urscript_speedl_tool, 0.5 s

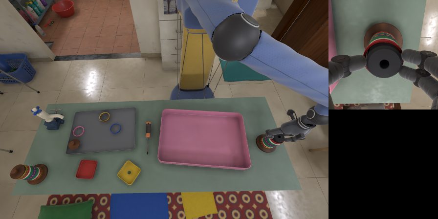R 572 792 250, 1 100 0, 100 -1 -5, 53, tips 0 -38 163, 15 38 165, -15 37 165. Base. Camera 914, -3 88 48, 100 4 0

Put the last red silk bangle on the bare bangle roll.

speedl(in_tool([-0.001, 0.000, -0.001, 0.00, 0.00, 0.00]), a=5)
rq_move(154)
set_thumb([0.000, -0.015, 0.018])
set_index([0.000, 0.016, 0.019])
set_middle([0.000, 0.016, 0.018])
set_base([0.000, 0.000, 0.000])
